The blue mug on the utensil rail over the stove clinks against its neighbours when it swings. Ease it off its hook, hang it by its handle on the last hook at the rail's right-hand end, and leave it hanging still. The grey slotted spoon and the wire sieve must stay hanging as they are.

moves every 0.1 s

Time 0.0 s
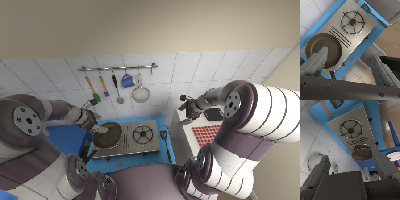C545 R544627343462590519482513403094e547533279 L430627329533590529562503421094e440532267

R500499499 L500499499
R500500500500499499500
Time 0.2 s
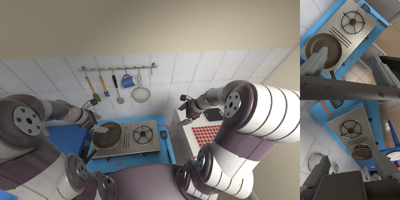C545 R544627343462590519482513402094e547533279 L430627329533590529562502421094e440532267

R499501501501497497500
R497501502503494494500
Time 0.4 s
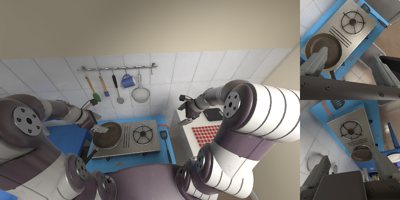C545 R544628343463591519484514402094e546533279 L430627329533590529562503421094e439532267

R495502503504490492500
R494503505505488490500
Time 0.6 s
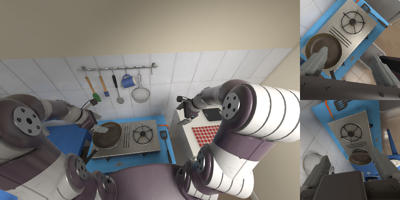C545 R543628344467592519492518402094e545533279 L430627329533590529562502421094e439532266

R493503507505487489500
R492502508506487488500
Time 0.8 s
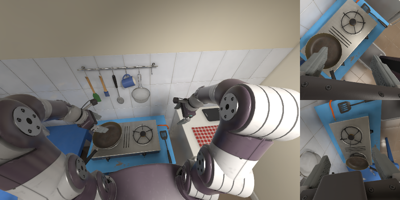C545 R541629346473594520503521402094e545533279 L430627329533590529562502421094e440532267

R492502508506487488500
R491503509507486489500
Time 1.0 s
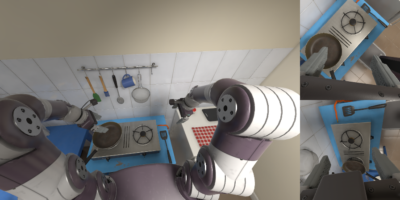C545 R539630348481596522518526405094e543533279 L430627329533590529562502421094e440532266

R490502510507486490500
R488502510508486491500
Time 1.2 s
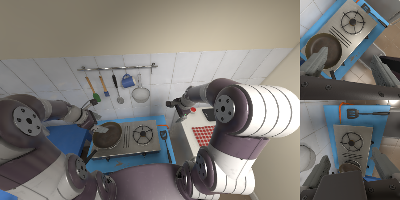C545 R537630351486596525530529409094e542533280 L430627329533590529562502421094e440532266

R488502511508487491500
R487502511509487492500
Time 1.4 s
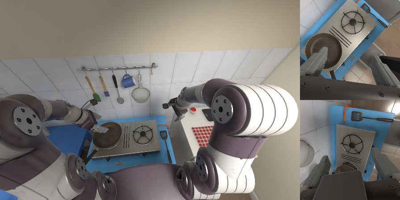C545 R534631353489595530541532414094e541533280 L430627329533590529562502421094e440532266

R485501512509486492500
R482501513510486493500
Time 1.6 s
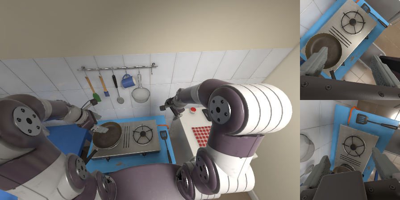C545 R530631356491593535552534422094e540534281 L430627329533590529562502421094e440532266

R480501514511486494500
R477501515512486495500
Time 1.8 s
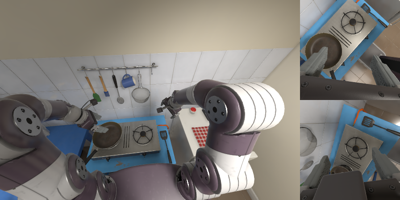C545 R527632358491591540559537428094e539534282 L430627329533590529562502421094e440532266

R473500516512487496500
R469500517513488499500
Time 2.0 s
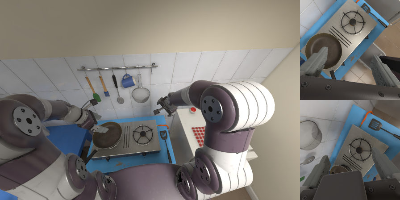C545 R519632363489587548568542440094e537535284 L430627329533590529562502421094e440532266

R465500518515488501500
R461500519516490503500
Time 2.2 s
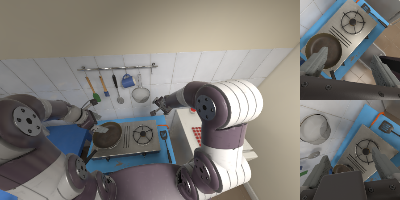C545 R514632366485583554572547448094e536536286 L430627329533590529562502421094e440532266

R457499519516491505500
R455498518516493507500
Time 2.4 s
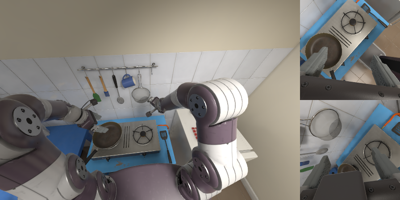C545 R503632372477573564573556462094e533537289 L430627329533590529562503421094e440532266

R454496517516494509500
R455496517516496510500
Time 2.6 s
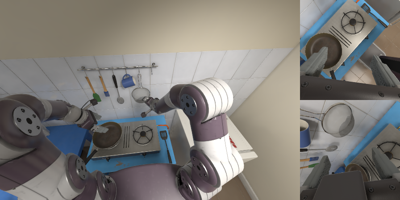C545 R495632374472567569572562469094e529540293 L430627329533590529562502421094e440532266

R457495517516498511500
R459495516516500511500
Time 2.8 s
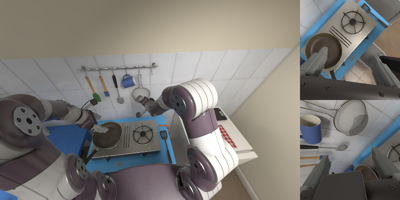C545 R483631379465553577566573480094e525543297 L430627329533590529562502421094e440532266

R461495514516501512500
R464495513516503512500
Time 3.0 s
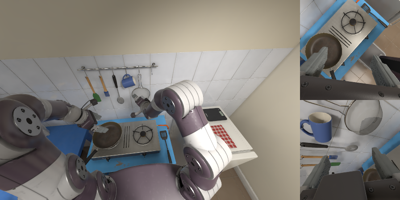C545 R475631382462541583559580488094e519547300 L430627329533590529562502421094e440532266

R468494512515505512500
R472493510514506511500
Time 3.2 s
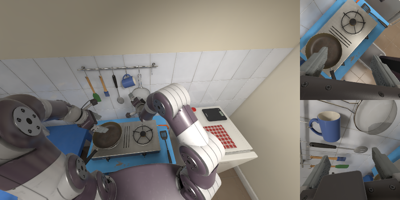C545 R468629385462529588552585494094e513552303 L430627329533590529562502421094e440532266

R475494508514508511500
R479494507514509511500
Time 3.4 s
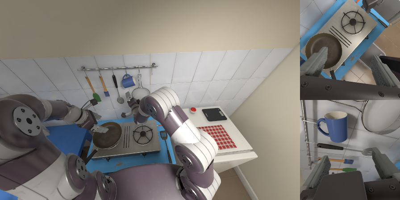C545 R462628386465517592545589500094e507557305 L430627329533590529562502421094e440532266

R483494505513510511500
R486493502512510510500
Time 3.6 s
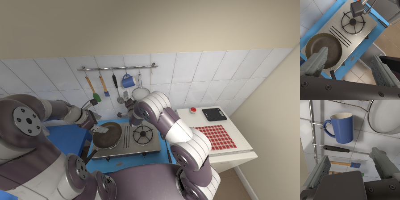C545 R458627388471506596538592505094e501562306 L430627329533590529562502421094e440532266

R489493500512511509500
R493495498510509508500
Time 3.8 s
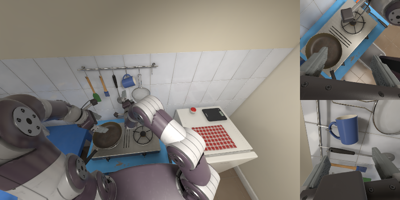C545 R456626388479497598533594510094e496567306 L430627329533590529562502421094e440532266

R496497498506506506500
R499497498503503503500
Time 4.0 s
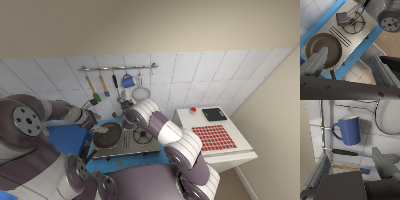C545 R455626388482493598530595513094e493570306 L430627329533590529562502421094e440532266

hold
R502499499
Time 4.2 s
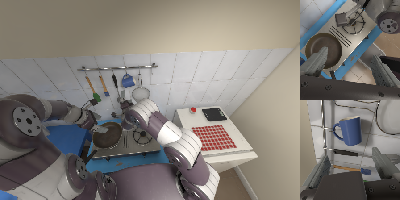C545 R455625387483492598530595513094e493571306 L430627329533590529562502421094e440532266

hold
hold
hold
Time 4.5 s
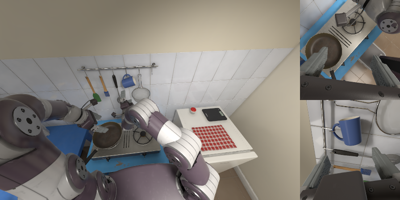C545 R455625388483492598530595513094e493571306 L430627329533590529562502421094e440532266

hold
R502498498
hold
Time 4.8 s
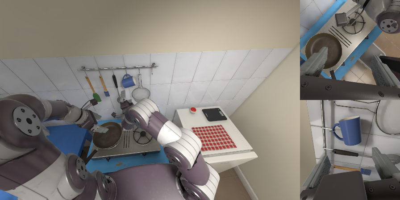C545 R455625387483492598530595513094e493571306 L430627329533590529562502421094e440532266

hold
R502499499
hold
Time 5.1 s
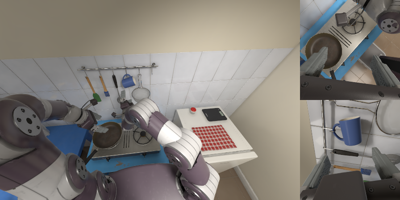C545 R455625387483492598530595513094e493571306 L430627329533590529562502421094e440532266

R502499500501500500500
R502501504503500501500
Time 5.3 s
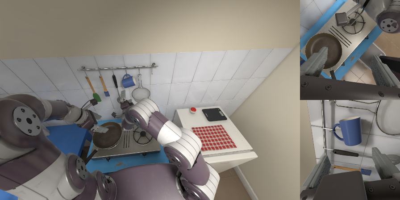C545 R455625388483491598530594514094e493571306 L430627329533590529562502421094e440532266

R502504510506499501500
R502508520510497502500
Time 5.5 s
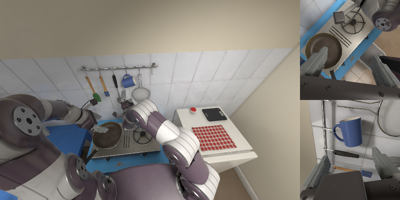C545 R455626390482488598529594517094e492574308 L430627329533590529562502421094e440532267

R503511530514496503500
R504510536516496503500
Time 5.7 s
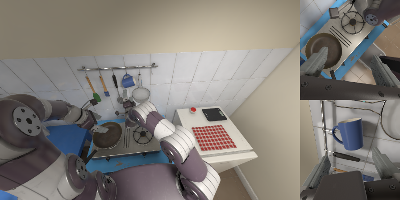C545 R456629398480475595526592530094e492582314 L430627329533590529562502421094e440532266

R503506539516495503500
R501500541516495503500
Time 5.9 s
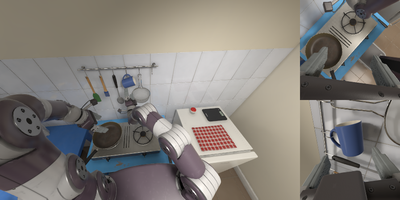C545 R456630407477464590523588541094e494592320 L430627329533590529562502421094e440532266

R499494540516495503500
R496489535514496502500
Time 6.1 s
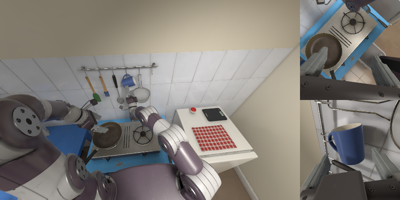C545 R455629415476453585519583552094e496603326 L430627329533590529562502421094e440532266

R494486530510497501500
R494484524506497500500
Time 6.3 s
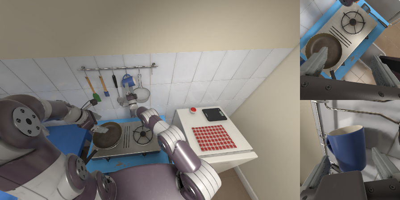C545 R453626422475448581518580557094e497612328 L430627329533590529562502421094e440532266

R495485519504498500500
R496488514
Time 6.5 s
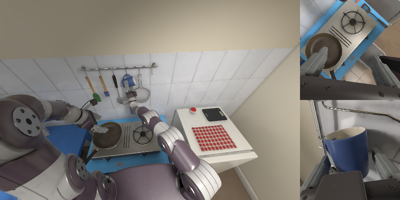C545 R452624426474445580517579559094e499616330 L430627329533590529562502421094e440532266

R497491510501499500500
R499493506
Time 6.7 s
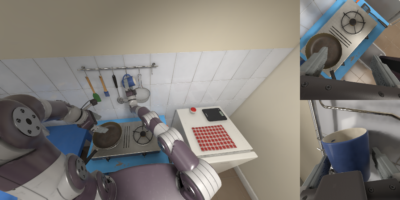C545 R452622427474445579517578560094e499620330 L430627329533590529562502421094e440532266

R500496502
R501497500
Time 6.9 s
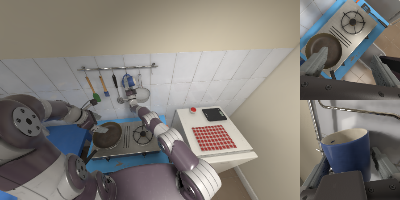C545 R451622428473445579517578560094e499620330 L430627329533590529562502421094e440532266

R501498499
hold
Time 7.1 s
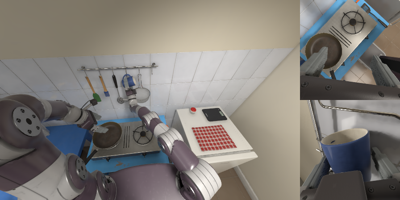C545 R451622428473445579517578560094e499620330 L430627329533590529562502421094e440532266

R501499498500500500465
hold
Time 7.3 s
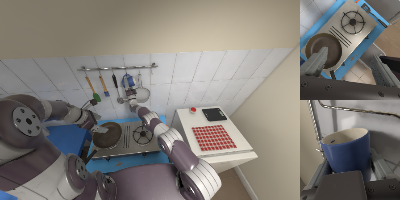C545 R451622428473445579517578560080e499620330 L430627329533590529562502421094e440532266

hold
hold
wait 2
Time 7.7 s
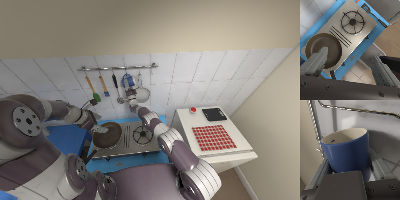C545 R451622428473445579517578560076e499620330 L430627329533590529562502421094e440532266

hold
hold
R502497499
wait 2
R502497498
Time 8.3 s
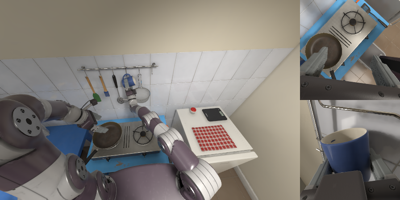C545 R451622428473445579517578560076e499620330 L430627329533590529562502421094e440532266

R502496497498500500500
R502494496495500500500
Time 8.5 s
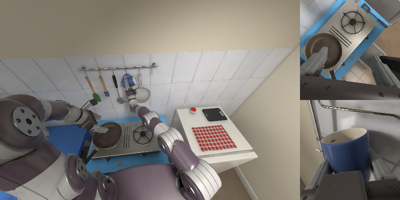C545 R451622428473446580517579559076e499618330 L430627329533590528562502421094e440532266

R502493493491500499500
R503492490487500499500
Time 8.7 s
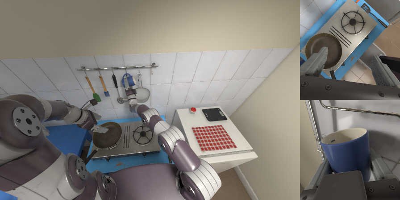C545 R452621427473449582517581556076e498610330 L430627329533590528562502421094e440532265

R503492488484500499500
R503492488482500498500
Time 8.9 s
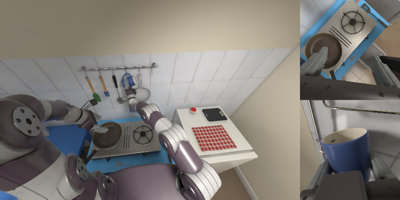C545 R452620425472462588518588544076e498598328 L430627329533590528562502421094e440532266

R503492488482500498500
R503491487482500498500
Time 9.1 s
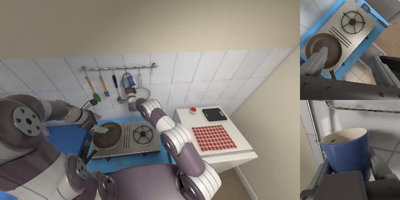C545 R452619423472471592520592535076e499588325 L430627329533590528562502421094e440532266

R503490486482500498500
R503490485482500498500
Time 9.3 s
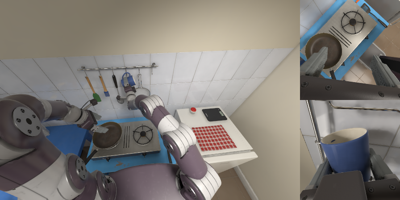C545 R453617420471488595522596519076e500579321 L430627329533590528562502421094e440532266

R503488482486500499500
R503487478492500499500
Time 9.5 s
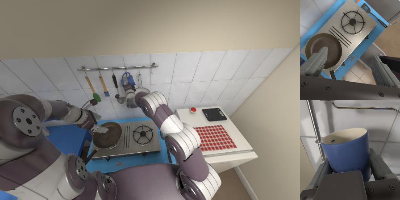C545 R453615416471499596523597508076e502571317 L430627329533590528562502421094e440532266

R504490476496500500500
R507494476
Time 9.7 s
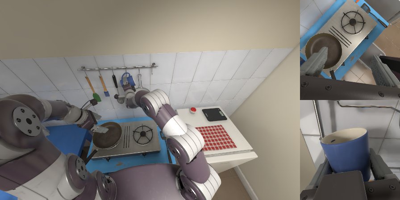C545 R454613412471502596523597505076e503566314 L430627329533590528562502421094e440532266

R517497477
R529497480
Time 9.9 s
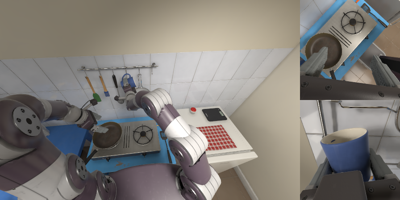C545 R455612408471503596523597504076e504563311 L430627329533590528562502421094e440532266

R542498488
R551498495
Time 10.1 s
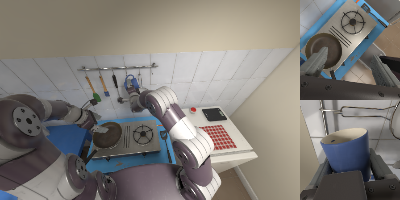C545 R464612404471502596523597504076e509559310 L430627329533590528562502421094e440532266

R555498501501501500500e526488505 Le500500500
R556498504
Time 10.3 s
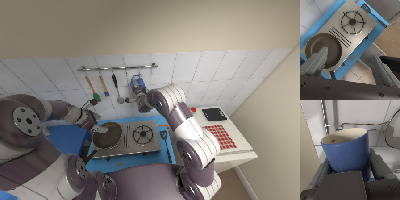C545 R475612404471502596523597505076e514556310 L430627329533590529562502421094e440532266

R555499508
R552499511
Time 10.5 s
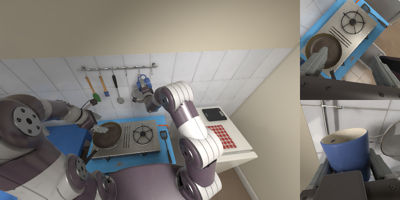C545 R487612405471502596523597505076e520555311 L430627329533590528562502421094e440532266

R546499514
R538499515
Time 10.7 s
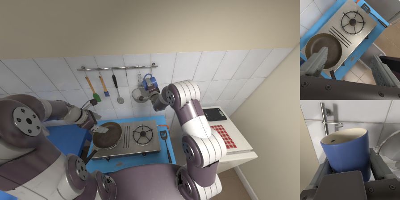C545 R496612408471502596523597505076e525555313 L430627329533590529562502421094e440532266

R525499513
R513499509
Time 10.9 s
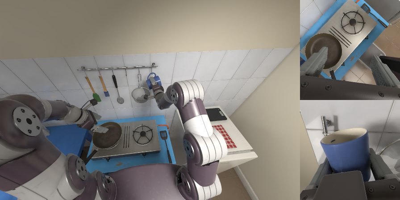C545 R502613412471502596523597505076e528555315 L430627329533590529562502421094e440532266

hold
hold
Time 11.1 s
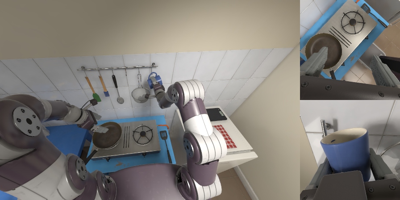C545 R503613413472502596523597505076e529556315 L430627329533590528562502421094e440532266

R500498498
hold
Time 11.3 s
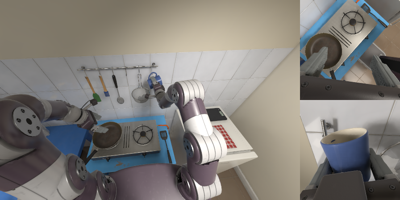C545 R503612413472502596523597505076e529556315 L430627329533590529562502421094e440532266

hold
hold
R500499499
